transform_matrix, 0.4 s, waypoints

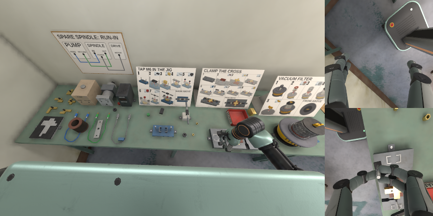R 305 -353 957, 0 1 -100, 99 -10 0, 0, tips 0 -11 130, 12 7 131, -12 5 130. L 108 328 833, 0 0 -100, -64 -77 0, 126, tips 0 75 145, 12 -74 147, -12 -74 147. Base. Camera 120 -2 1609, 54 2 -84, 3 -100 0
right matrix: 0.105 0.995 0.001 0.305 0.994 -0.105 0.007 -0.353 0.008 0.001 -1.000 0.957; gripper: 0.000; thumb: 0.000 -0.011 0.130; index: 0.012 0.007 0.131; middle: -0.012 0.005 0.130
left matrix: 0.766 -0.643 0.000 0.108 -0.643 -0.766 0.003 0.328 -0.002 -0.002 -1.000 0.833; gripper: 0.126; thumb: 0.000 0.075 0.145; index: 0.012 -0.074 0.147; middle: -0.012 -0.074 0.147
base: 0.000 0.000 0.000

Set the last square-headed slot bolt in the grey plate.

right matrix: 0.105 0.995 0.001 0.305 0.994 -0.105 0.004 -0.351 0.004 0.001 -1.000 0.958; thumb: 0.000 -0.009 0.129; index: 0.012 0.004 0.129
left matrix: 0.766 -0.642 0.000 0.108 -0.642 -0.766 -0.001 0.329 0.000 0.001 -1.000 0.833
base: 0.002 -0.048 -0.002
